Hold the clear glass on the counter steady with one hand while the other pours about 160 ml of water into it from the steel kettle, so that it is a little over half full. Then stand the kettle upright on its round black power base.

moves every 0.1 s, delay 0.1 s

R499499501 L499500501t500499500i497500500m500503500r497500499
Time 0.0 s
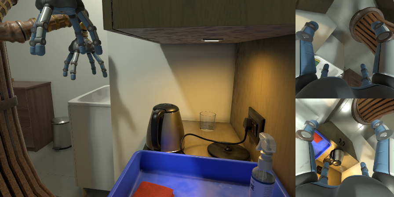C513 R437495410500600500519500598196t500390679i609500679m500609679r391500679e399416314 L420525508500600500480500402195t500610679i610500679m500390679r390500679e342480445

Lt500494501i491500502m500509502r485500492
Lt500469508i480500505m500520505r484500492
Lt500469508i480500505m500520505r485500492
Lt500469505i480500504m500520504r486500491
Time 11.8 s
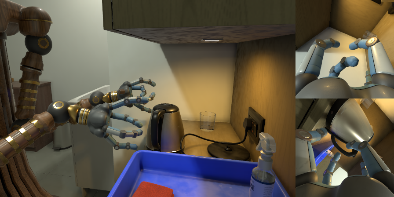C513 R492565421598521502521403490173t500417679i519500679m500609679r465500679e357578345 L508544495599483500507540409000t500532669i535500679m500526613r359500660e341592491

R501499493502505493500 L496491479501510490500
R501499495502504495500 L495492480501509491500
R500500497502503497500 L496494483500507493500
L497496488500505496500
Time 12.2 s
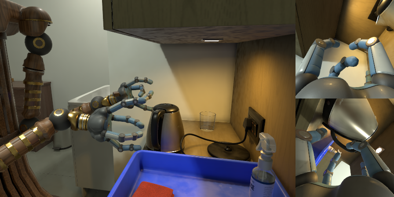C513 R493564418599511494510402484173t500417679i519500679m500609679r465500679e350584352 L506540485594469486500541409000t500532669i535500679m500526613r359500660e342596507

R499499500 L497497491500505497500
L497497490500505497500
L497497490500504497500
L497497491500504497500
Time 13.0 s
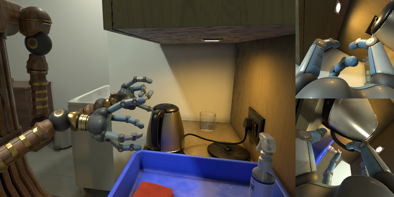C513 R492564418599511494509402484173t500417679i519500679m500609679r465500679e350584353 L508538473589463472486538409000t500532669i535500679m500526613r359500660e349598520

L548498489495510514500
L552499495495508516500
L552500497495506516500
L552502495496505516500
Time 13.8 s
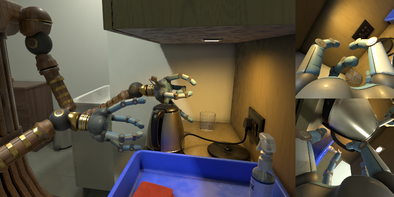C513 R493564418599511494510402484173t500417679i519500679m500609679r465500679e350584353 L553540463589495454454511412000t500532669i535500679m500526613r359500660e398591519

L546505479499506509500
L542505472499507508500
L539505467500507506500
L536505464500508505500
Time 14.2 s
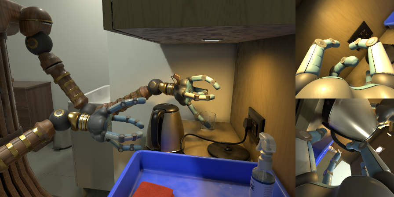C513 R493564418599511494510402484173t500417679i519500679m500609679r465500679e350584353 L573542450583504445444503417000t500532669i535500679m500526613r359500660e419580517

L533504463500508504500
L527503469501507503500
L520502476501505502500
L510501488
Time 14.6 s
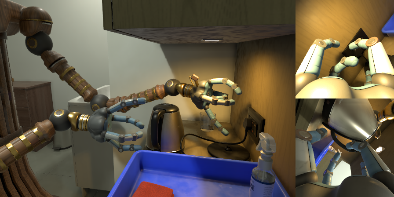C513 R493564418599511494510402484173t500417679i519500679m500609679r465500679e350584353 L586544434576508435435500424000t500532669i535500679m500526613r359500660e436567513

L502501497501501500500
hold
hold
hold
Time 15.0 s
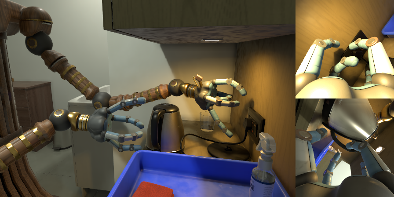C513 R492564418599511494509402484173t500417679i519500679m500609679r465500679e350584353 L588544432575508434434500425000t500532669i535500679m500526613r359500660e440563512

hold
R499500500
R499500499
hold
hold
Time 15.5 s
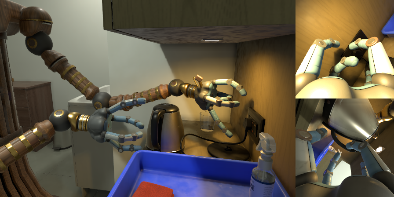C513 R493565417599511494509402484173t500417679i519500679m500609679r465500679e349584352 L588544432575509434434500425000t500532669i535500679m500526613r359500660e440563513

R499499500
hold
L500501497
L501504491500501500500
L502506485500502500500
L504508484500502500500
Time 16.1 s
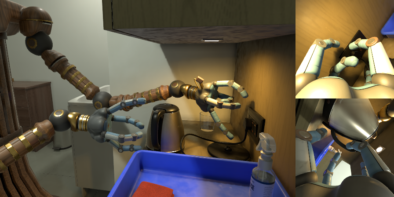C513 R493564417599511494510402484173t500417679i519500679m500609679r465500679e349584352 L589546429574509433433500426000t500532669i535500679m500526613r359500660e440562512

L503510486500502500500
L500512491500502500500
L499512496
L498511498500501500500r499500499
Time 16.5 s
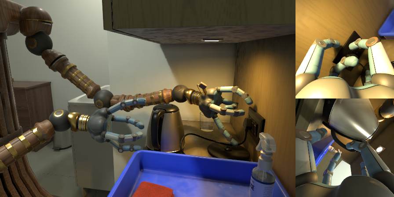C513 R493564417599511494510402484173t500417679i519500679m500609679r465500679e349584352 L590551424572509431431500428000t500532669i535500679m500526613r362500662e442559509

L498509499
L497503500
L493500500
L487500500
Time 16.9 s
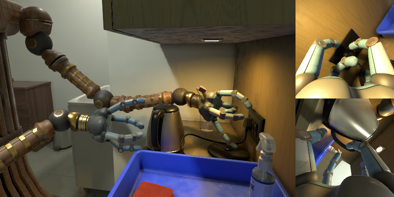C513 R493564417599511494510402484173t500417679i519500679m500609679r465500679e349584352 L589554423572509431431500428000t500532669i535500679m500526613r363499663e442560509

L483499500r497501498
L482499499r496502497
L482499499r495504497
L483499499r496506497
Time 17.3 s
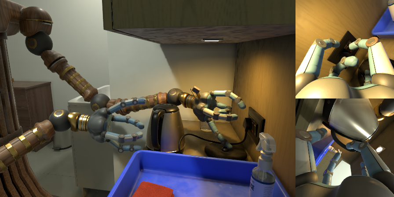C513 R493564417599511494510402484173t500417679i519500679m500609679r465500679e349584352 L583554423572509431431501428000t500532669i535500679m500526613r363498663e437565510

L486500499r496506497
L492500499r497506497
Lr498503498
Lr499501499
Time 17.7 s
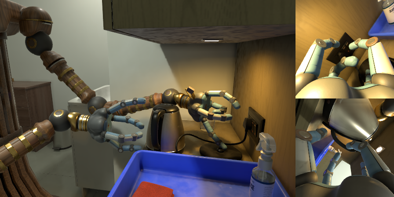C513 R493564417599511494509402484173t500417679i519500679m500609679r465500679e349584352 L579554423572508431431501428000t500532669i535500679m500526613r363503663e433569511

Lr499498499
L500498499r499495499
L503495498r498494498
L505494495r497494498
L505495492r497500498
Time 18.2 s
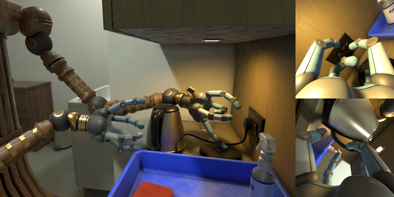C513 R493564417599511494509402484173t500417679i519500679m500609679r465500679e349584352 L579554422572509431430500428000t500532669i535500679m500526613r363498662e434568510

L503497490r498503499
L499498490
L496500492r500502500
Lr500501500
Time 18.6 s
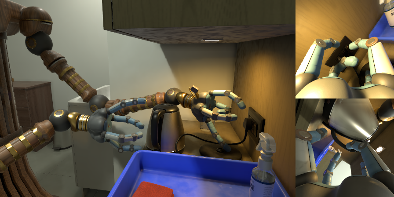C513 R493565417599511494510402484173t500417679i519500679m500609679r465500679e349584352 L581553417572509431430500428000t500532669i535500679m500526613r360499661e436566508

hold
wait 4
L499498500
hold
L498498500
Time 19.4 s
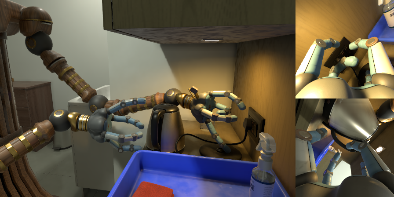C513 R493564417599511494510402484173t500417679i519500679m500609679r465500679e349584352 L580553416572509431430500428000t500532669i535500679m500526613r360500661e436566507

hold
hold
L499500500
L498502501
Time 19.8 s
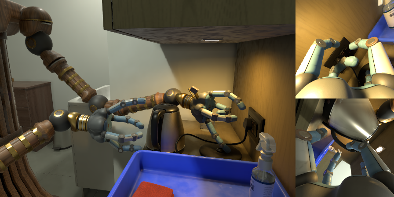C513 R493564417599511494509402484173t500417679i519500679m500609679r465500679e349584352 L580553416572509431430500428000t500532669i535500679m500526613r360500661e436566507

L496501502
L495500503
L494499504r500501499
L493499505
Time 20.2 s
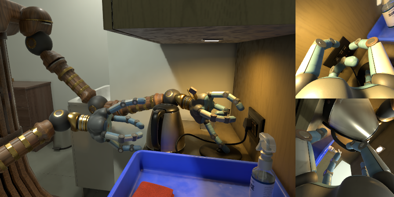C513 R493564417599511494509402484173t500417679i519500679m500609679r465500679e349584352 L579554417572509431430500428000t500532669i535500679m500526613r362500662e435567507

L492499505
L493499505r494501497
L496500503r493500496
L499500502r491500494
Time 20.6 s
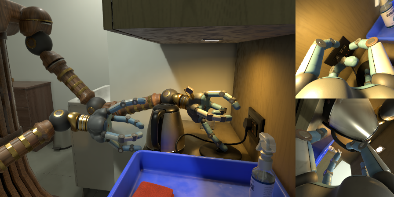C513 R492564417599511494509402484173t500417679i519500679m500609679r465500679e349584352 L577553418572508431431500428000t500532669i535500679m500526613r366500665e432569508

L506499505r489500492
L512497509r489499492
L513498516
L510498521r498499499
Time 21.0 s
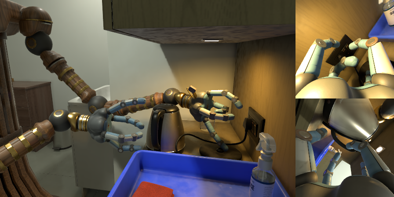C513 R493565417599511494510402484173t500417679i519500679m500609679r465500679e349584352 L580553421572508431430500428000t500532669i535500679m500526613r358500660e434567509

L510499523r503498501e509493513
L511499522r502498500e510491512
L513499521r502499500
L513500519r500501500
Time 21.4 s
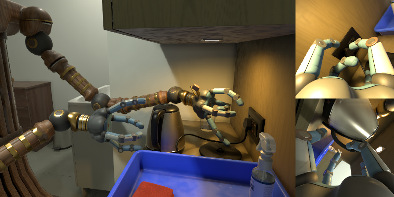C513 R493564417599511494510402484173t500417679i519500679m500609679r465500679e349584352 L586553430572509431430500428000t500532669i535500679m500526613r362499662e438565514

L514500519r498501499
L514499518
L508491516501499500500
L501483514501497500500
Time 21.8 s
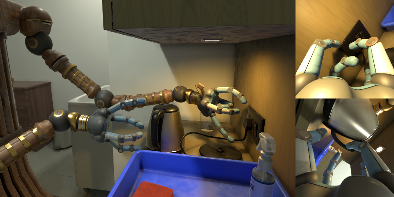C513 R493564417599511494509402484173t500417679i519500679m500609679r465500679e349584352 L592553437572508431430499428000t500532669i535500679m500526613r366504665e442561516

L497480512501496500500r494496496
L496481510502497500500
L497487506502498499500
L499494504
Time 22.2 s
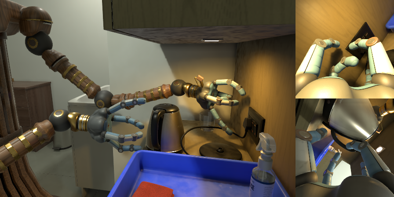C513 R493564417599511494509402484173t500417679i519500679m500609679r465500679e349584352 L592546441574508433433498426000t500532669i535500679m500526613r363504663e441562517

hold
hold
L495505496502501500500
L490511489502502500500
L487511483502503499500
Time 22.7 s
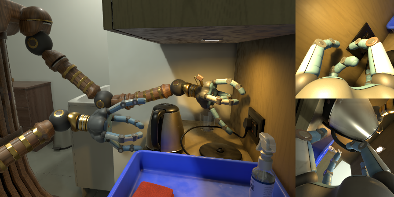C513 R493564417599511494510402484173t500417679i519500679m500609679r465500679e349584352 L591546440574508434433498425000t500532669i535500679m500526613r362504663e441562517

L484507480502503499500
L482502478
L481495479501501500500
L481485487501501500500
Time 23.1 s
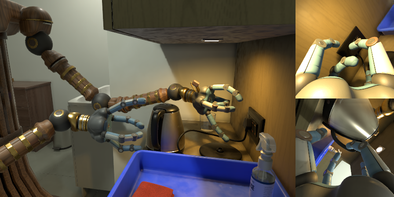C513 R493564417599511494510402484173t500417679i519500679m500609679r465500679e349584352 L585550432572508431431499428000t500532669i535500679m500526613r359500660e437565514

R499499501 L483479497
L485476506500499500500
L487477512500497500500
L489478515500497500500
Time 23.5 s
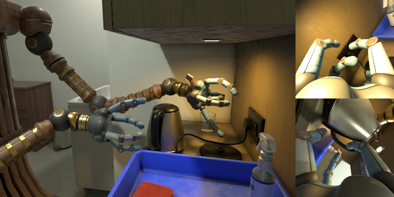C513 R493564417599511494509402484173t500417679i519500679m500609679r465500679e349584352 L578542430572509432431500427000t500532669i535500679m500526613r360500660e434569514

L491480513500498499500
L494489508e500501505
L498497503499499500500
hold
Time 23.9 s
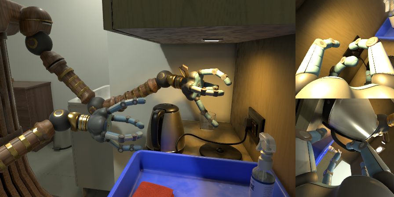C513 R493564417599511494509402484173t500417679i519500679m500609679r465500679e350584352 L574535435575509434434500425000t500532669i535500679m500526613r360500660e432571515

R499499500 L499499500500500500500
hold
Lt500512501i509500499r501500500
Lt500523507r512500509
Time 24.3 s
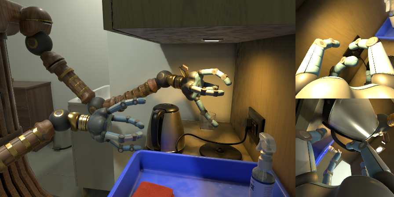C513 R493564417599511494510402484173t500417679i519500679m500609679r465500679e350584352 L574535435575509434434500425000t500532669i535500679m500526613r360500661e432571515

Lt500535511i510500500r516500511
Lt500536508i512500501r518500511
Lt500537502i511500501r518500510
Lt500536496i508500500r519500508
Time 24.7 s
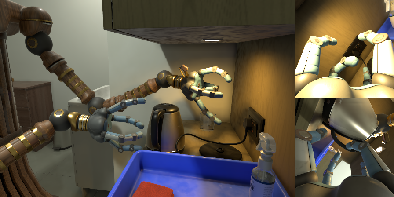C513 R493564417599511494510402484173t500417679i519500679m500609679r465500679e350584352 L574535435575509434434500425029t500575680i549500679m500526613r377500672e432571515

Lt500531492r519500507
Lt500529489r519500506
Lt500521492r520500505
Lt500514495r520500504
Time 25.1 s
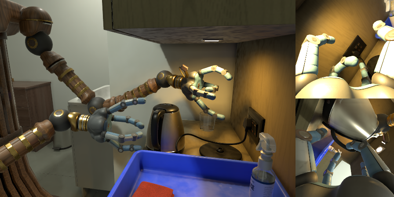C513 R493564417599511494510402484173t500417679i519500679m500609679r465500679e350584352 L574535435575509434434500425072t500617671i554500679m500526613r401500681e432571515

Lt500510496r520500503
Lt500509496r519500502
Lt500509496r515500500
L498499502t500508496r511500499
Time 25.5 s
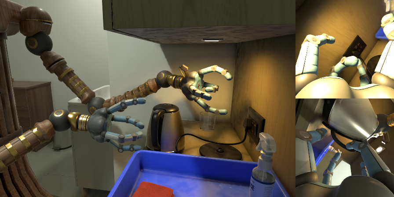C513 R493564417599511494510402484173t500417679i519500679m500609679r465500679e350584352 L574535435575509434434500425086t500631665i554500679m500526613r426500685e432571515

L496500507497498502500t500508496r507500498
L493502513494496504500t500508495r507500498
L489504518491494507500t500508495r507500498
L487504523489493508500t500508494r506500498
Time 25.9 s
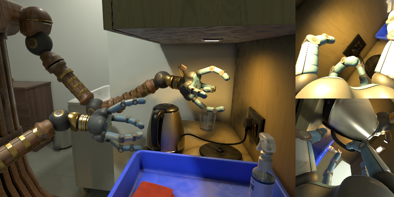C513 R493564417599511494510402484173t500417679i519500679m500609679r465500679e349584352 L572536439577508437437492422097t500643659i554500679m500526613r436500683e429573515

L485505524488492509500t500506495r506500498
L486506525488492509500r505500497
L486505525488492509500r504500498
L486505525488492509500
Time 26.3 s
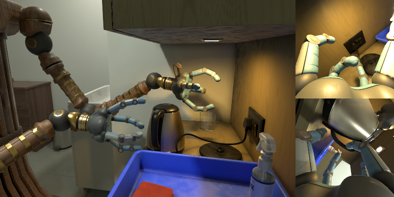C513 R493564417599511494509402484173t500417679i519500679m500609679r465500679e349584352 L567538451583509445450469419104t500650654i554500679m500526613r444500680e420579514

L486505525488492509500
L487506524488492509500
L488507523488491508500
L489508521488491508500
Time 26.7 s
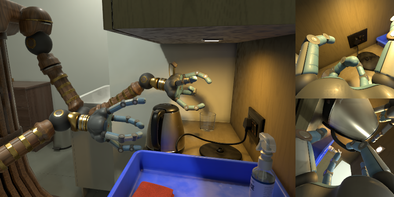C513 R493564417599511494509402484173t500417679i519500679m500609679r465500679e350584352 L562541462588512453465448422105t500650653i554500679m500526613r445500679e412584513

L491510518488491507500
L494512516488491506500
L495513514487491506500
L496514513487491506500
